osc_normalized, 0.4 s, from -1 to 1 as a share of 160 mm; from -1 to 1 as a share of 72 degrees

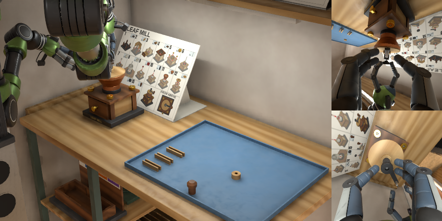R 557 270 241, -3 -2 -100, -87 -49 4, 33, tips 0 -25 146, 12 25 147, -12 24 147. L 472 348 221, 58 -57 -57, 70 71 0, 33, tips 0 25 145, 12 -25 146, -12 -25 146. Base. Camera -564 -1135 880, 64 64 -44, 70 -72 -3

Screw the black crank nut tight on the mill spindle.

[0.000, 0.000, 0.000, 0.000, 0.000, 0.000, 0.48, 0.000, 0.000, 0.000, 0.000, 0.000, 0.000, 0.000, 0.000, 0.000, 0.072, -0.071, -0.070, 0.000, 0.000, 0.000, 0.48, 0.000, 0.000, 0.000, 0.000, 0.000, 0.000, 0.000, 0.000, 0.000, 0.000, 0.000, 0.000]
